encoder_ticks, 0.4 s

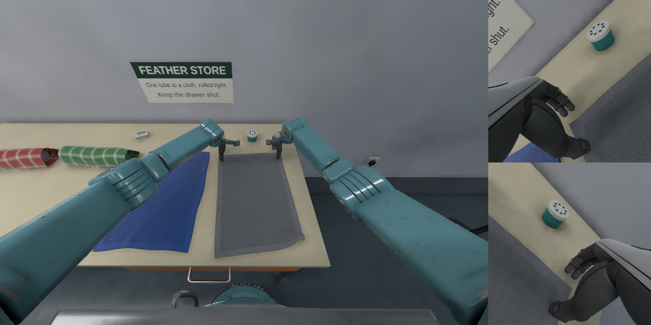R joints 62 5 -40 40 24 -56 20, 682 -149 832, -6 -1 -100, 100 7 -6, 52, tips 15 13 124, 21 80 125, 4 80 125. L joints 68 7 -65 46 31 -59 47, 665 102 834, -6 0 -100, -100 -7 6, 52, tips 15 -13 125, 21 -80 126, 4 -80 125. Torso joints 319. Base. Head 0 49. Camera 142 0 1372, 66 0 -75, 0 -100 0
2758,2108,1597,2508,2317,1414,2271,52,15,13,124,21,80,125,4,80,125,2817,2123,1304,2571,2403,1381,2583,52,15,-13,125,21,-80,126,4,-80,125,319,0,0,2048,2049,2603

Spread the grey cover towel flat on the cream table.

2760,2095,1597,2469,2315,1445,2264,52,15,13,124,21,81,125,4,80,125,2809,2112,1303,2542,2398,1406,2579,52,15,-13,125,21,-81,126,4,-80,125,319,0,0,2048,2050,2603
